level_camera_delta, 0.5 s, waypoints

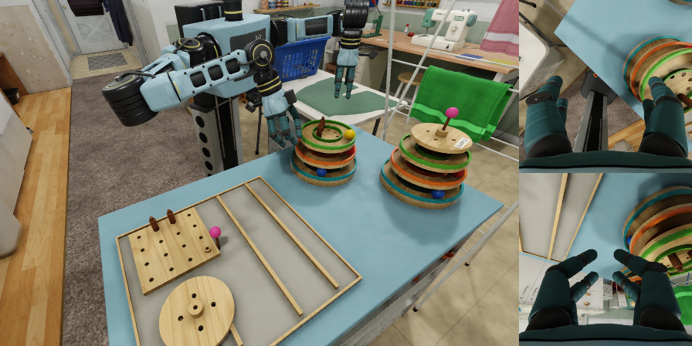R 74 354 583, 37 91 -17, 42 0 91, 21, tips 19 -18 131, 19 19 131, -19 18 131, -19 -19 131. L 287 331 881, 0 100 0, -23 0 -97, 112, tips 19 66 131, 19 -66 131, -19 -66 131, -19 66 131. Base. Camera 555, -2 63 77, 100 3 0

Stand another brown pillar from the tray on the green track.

R329536389500571501501t500500500i500500500m500500500r500500500 L500500500500500500500
